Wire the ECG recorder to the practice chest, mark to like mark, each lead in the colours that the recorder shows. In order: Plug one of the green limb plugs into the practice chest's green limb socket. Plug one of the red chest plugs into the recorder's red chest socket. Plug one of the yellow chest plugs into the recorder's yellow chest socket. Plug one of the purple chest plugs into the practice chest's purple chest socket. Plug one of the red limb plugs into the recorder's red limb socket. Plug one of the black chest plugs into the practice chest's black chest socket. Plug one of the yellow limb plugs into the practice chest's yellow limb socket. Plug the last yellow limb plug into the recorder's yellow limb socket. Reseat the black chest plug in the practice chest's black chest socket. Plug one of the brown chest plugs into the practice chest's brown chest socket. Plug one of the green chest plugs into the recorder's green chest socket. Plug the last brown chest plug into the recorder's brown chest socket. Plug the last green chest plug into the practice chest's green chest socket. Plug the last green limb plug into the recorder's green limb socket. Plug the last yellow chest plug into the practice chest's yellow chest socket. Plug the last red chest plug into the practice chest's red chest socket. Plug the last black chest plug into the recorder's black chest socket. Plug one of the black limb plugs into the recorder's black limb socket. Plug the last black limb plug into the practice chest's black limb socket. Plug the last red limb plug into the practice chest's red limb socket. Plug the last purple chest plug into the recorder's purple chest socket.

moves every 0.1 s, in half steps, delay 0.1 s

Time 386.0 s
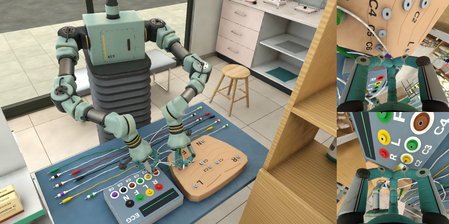C538 R492707419545588489478523595001t500492633i506504630m492507633e404649460 L523711429521588458597476498001t500508633i506497629m493493633e543646516

R495506502t500508495i495497497m509493493 L499504504e494492493
R489508500t500509494i494496496m510492492 L501502509e501490498
R485508500m511492491 L499500513e502498501
R482506502 L498500516t500493496i496502498e505498504
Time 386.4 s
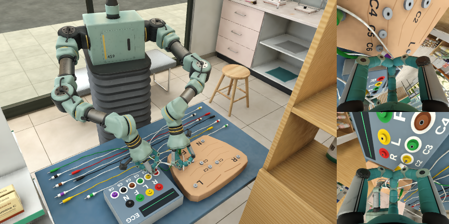C538 R492707419546588489478523595001t500492633i506504630m491507633e404649461 L523712429521588458597476498001t500508633i506497629m493493633e542645515

R479506505 L493498519t500492495i495503497m510508492
R476506508 L491498522t500491494i494503496m511509491
R473506509 L490498526i493504495m511509490
R473506509 L492500527
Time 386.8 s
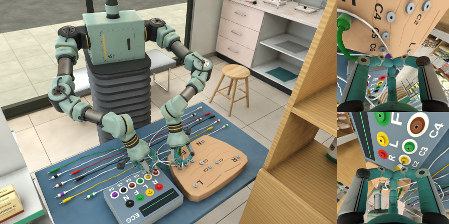C538 R490706419546588489478524595001t500492633i505504630m491507633e402649460 L522711432521588457597476498001t500508633i506497630m493493633e544643516

R478508506 L493500523
R487502506 L493500517
hold
hold
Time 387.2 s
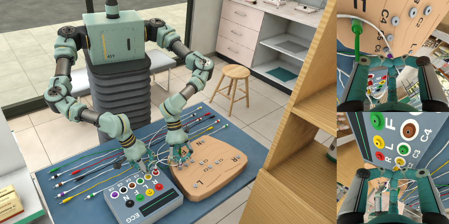C538 R487707420546588489478523595001t500492633i505504630m492507633e398649460 L521711434521588457597476498001t500508633i506497630m493493634e546643518

L500502506
hold
hold
R497506503 L500508504
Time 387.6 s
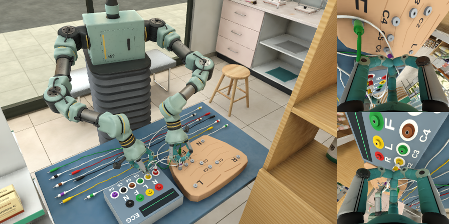C538 R487707420546588489478523595001t500492633i505504630m492507633e398649460 L521711435521588457597476498001t500508633i506497630m493493634e546643518

R497512503 L500514504
R497520503 L500520504
R497524503 L500524504
R497526503 L500526506
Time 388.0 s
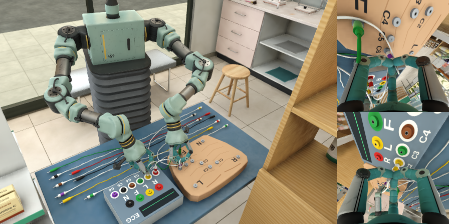C538 R487708420546588489478524595001t500492633i505504630m492507633e398650460 L521712435521588457597476498001t500508633i506497630m492493633e546644518

R497528503 L500530504
R497532501 L500530504
R499530502 L501530503
R497526503
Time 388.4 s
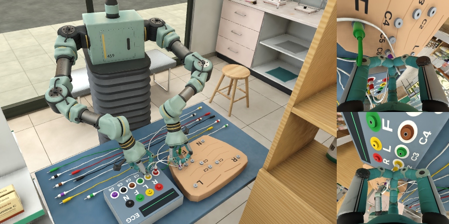C538 R487710420546588488478524595001t500492632i505504629m491507633e398651461 L521713435521588457597476498001t500509633i506497629m492493633e545645518

R497524503
R497514503 L500512504
R497502503 L499502504
R497500503 L499500504
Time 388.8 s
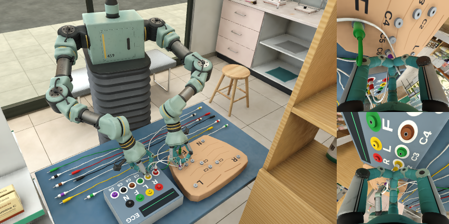C538 R487710420546588489478524595001t500492632i505504629m491507633e399651461 L521713435521588457597476498001t500509632i506497629m492494633e545646518

L499500504
hold
hold
R497498503t500508495i496496496m510492492 L499498504t500492495i495503496m510508492
R497496503t500501497i501500499m503496495 L499496504t500499497i501499499m503504495
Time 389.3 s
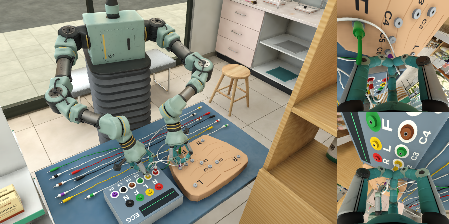C538 R487710420546588489478523595001t500492633i505504630m491507633e398651460 L521713435521588458597476498001t500509633i506497630m492493633e546645518

R497494503t500493500i508503502m496500499 L499494504t500506499i507496502m495499498
R497492503t500490500i510505503m493502500 L499490504t500509500i510494503m492498500
R494484504t500490501m493502501 L498484506t500509501m492497501
R489480506t500495501m494502501 L496480511t500505501
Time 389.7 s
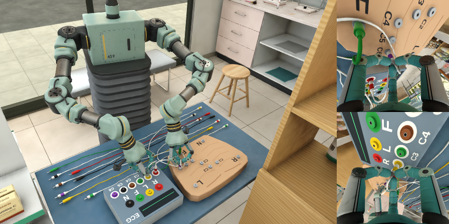C538 R486709419545589489478523595014t500485632i512507632m487508632e398650460 L521713435521588458597476498014t500516632i512493632m487493632e546645518

R482472508t500499500m498501500 L494470521t500501500m498499500
R472466511 L494458532
R456462515 L497448552
R437460518499498504500 L500446575502502501500
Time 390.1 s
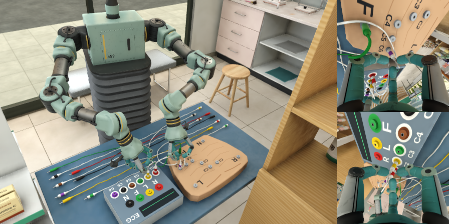C538 R483705421545588489478523595020t500482633i515509633m484509633e394648459 L520708438521588458597476498020t500518632i516491633m484491632e548642519

R422466523497490512500 L508454600510510497500
R415474525494482521500 L513464615520520497500
R417488525493476528500 L518478617527528496500
R422494523492476531500 L521486609532532495500
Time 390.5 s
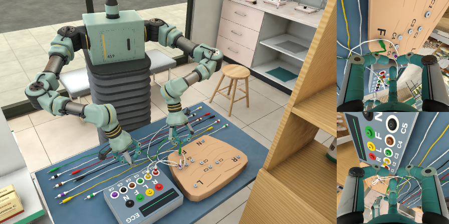C538 R470700424539591489470523593020t500482633i515509633m484509633e383644458 L522700455519591462596475489020t500518632i516491633m484491632e557635527

R429500521494476532500 L522496601533534494500e534462539
R436502520494474532500 L522498592533534494500
R439506519494474532500 L519502587532534495500
R443506518492474531500 L516504584532534495500
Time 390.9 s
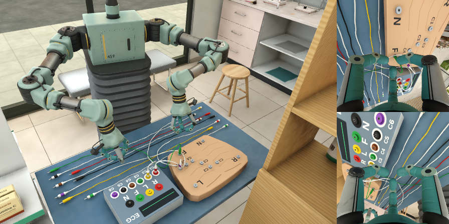C538 R458700427523597490453520586020t500482633i515509633m484509633e378637457 L526700473516596476591476466020t500518632i516491633m484491632e564628535

R445508519492474531500 L517506582532534495500
R447508520492474531500 L516506579533534494500
R447508520492476531500 L517506576533532494500
R448510518492476531500 L516506575533532494500
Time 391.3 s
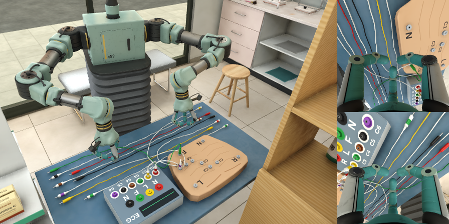C538 R448702430507599488437514576020t500482633i515509633m484509633e377632457 L529701487516598491581482444020t500518632i516491633m484491632e567625540

R448512518493476529500 L516508575533532494500
R448514518493474529500 L515510577533534494500
R448514518492474531500 L515510577532534495500
R448516518492474531500 L515512577532534495500
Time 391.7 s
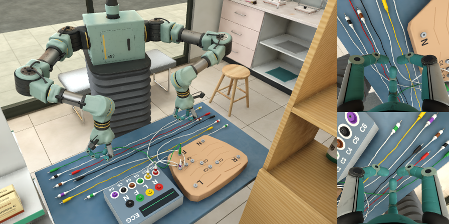C538 R438705433491598483425505565020t500482633i515509633m484509633e377628457 L532703500519598507567492427020t500518632i516491633m484491632e568622541

R447516520492474531500 L514514579530534495500
R447520520492476531500 L516516579531534493500
R444524521492476531500 L516522584531534493500
R443528520492476531500 L517528586533534494500
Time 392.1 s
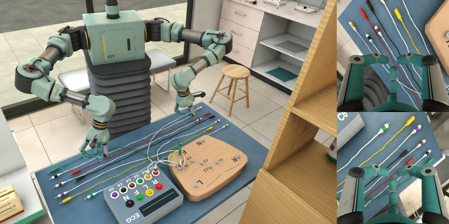C538 R429708436476594475416493553020t500482633i515509633m484509633e378625456 L535706514525595520551505414020t500518632i516491633m484491632e569620543

R438538521494474532500 L519538594533532494500
R437546518493476529500 L520548596530532495500
R440554515494478526500 L520560590526526495500
R448560512495484519500 L519568576519520497500
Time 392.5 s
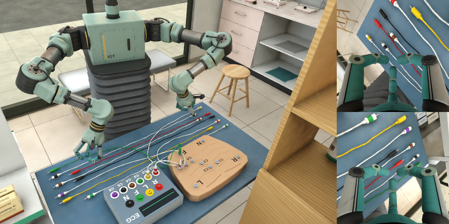C538 R418715438464587467411479541020t500482633i515509633m484509633e380625456 L539713530534589531534520408020t500518632i516491633m484491632e569622543

R461558506497490512500 L515568553
R475550503 L511558532
R487530501 L505536515
L500516506500500500500
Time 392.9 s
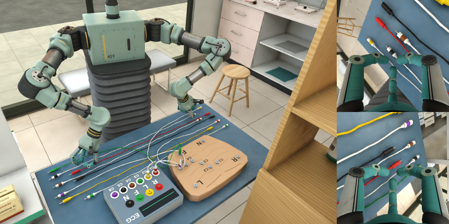C538 R412725439460584463411473536020t500482633i515509633m484509633e381631456 L541724539537586535528525407020t500518632i516491633m484491632e569630544

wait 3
L499498502
hold
R500498500
hold
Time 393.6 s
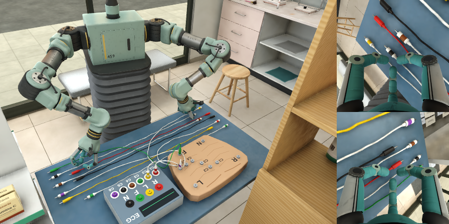C538 R411726439460584463411473536020t500482633i515509633m484509633e380632456 L541726539537586535528525407020t500518632i516491633m484491632e569632544

hold
hold
R490510494 L502510505
R481522488499498502500t500503499i497498498m503498498 L506524511t500497499i497502498m503501498
R478532485t500502500i499499500m502499500 L509532514t500498500i498501500m502501500e496518499
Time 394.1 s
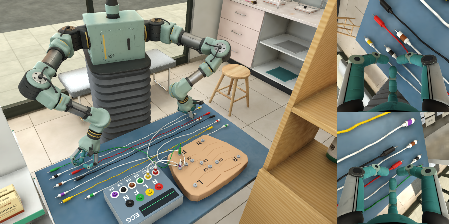C538 R412726439460584463411473536020t500482633i515509633m484509633e380632456 L542726539537586535528525407020t500518632i516491633m484491632e569632544

R485530490t500503499i496498498m504498498 L507530514t500497499i496502498m504502498e496518499
R491524494t500500501i500500501m500500501 L505522509t500495497i493504496m507504496
R496516499m500500501 L502516505t500499500i499501500m501501500
R497508501 Lt500502501i502499502m498499502
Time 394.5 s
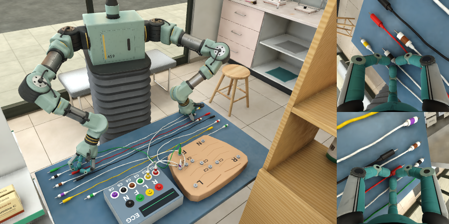C538 R409732436459584463411472535014t500485632i513508631m487508631e379636457 L543732541537586535528526407012t500514631i512493631m488493630e569635544

R497506501 L499504502t500504503i504498503
Rt500498501 L499504502i503498502m497498502
Rm498500501 Li502499502m497498502
Rt500503501i497498500m502498501 Lt500498502i501499501m501501502
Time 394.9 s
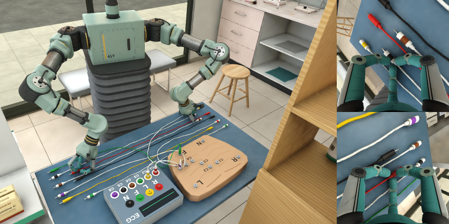C538 R409732436460584463411473535014t500485632i514508633m487508632e379637457 L543733541537586534528525407013t500514631i513493632m488493631e569636544

Rt500504501i496497500m503498501 Lt500496501m503502501
Rt500504500i496497500m503497500 Lt500496501
Rt500505500i498499500m504496500 Lt500501500m504503500
Rt500505500i500501500m500499499 L498502506503500499500m504503500
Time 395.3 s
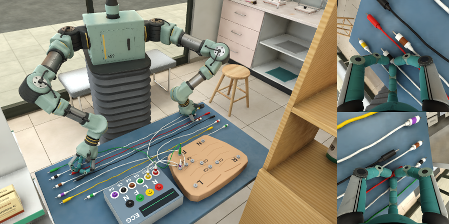C538 R409732436460584463411473535009t500489633i511506633m489508633e379637457 L543733541537587534528525407011t500512633i514491633m490494633e569636544

Rt500502500 Lt500499499i499502499m501501499
Rt500503497i495497497m505496496 Lt500495498i496503497m504502496
R496504500500500500500i494496497m506495497
Rm506495497
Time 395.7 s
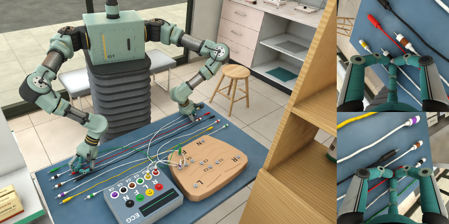C538 R409732436460584463411473535007t500491633i511507632m489508632e379637457 L543733541537586534528525407009t500512632i514492632m492495632e569636544

R496500500t500504497i495497498m506495496 L498498506i497502499m503503497
R496494500i495497498m507495496 L498492506t500496498i497502499m504504496
R496484500m507495495 L500482504i497502499m505504496
R497474501t500506496i496498498 L500472504t500495497i497502499m506505495
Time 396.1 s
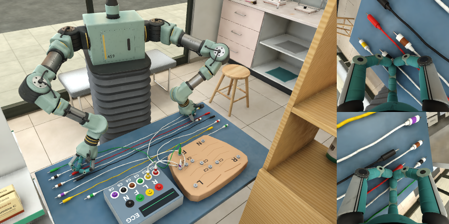C538 R409732436460584463411473535004t500490633i507504629m490507633e379636457 L543732541537586534528525407005t500510632i510494629m492494632e569636544

R499464504t500506496i496498498m507494495 L497464501t500494497i497502499m507506495
R502460505 L496460500m507506495
R504460506 L494462498
R504466506t500506496 L493466495
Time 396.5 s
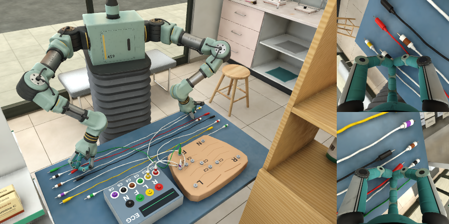C538 R409727436460584463410473535001t500491633i505503630m492506633e378633457 L543728541537586535528525407002t500509632i507496628m493494632e570632545

R502476505m507494494 L495476496t500494497i498501499m507506494
R500488504
hold
L499498504
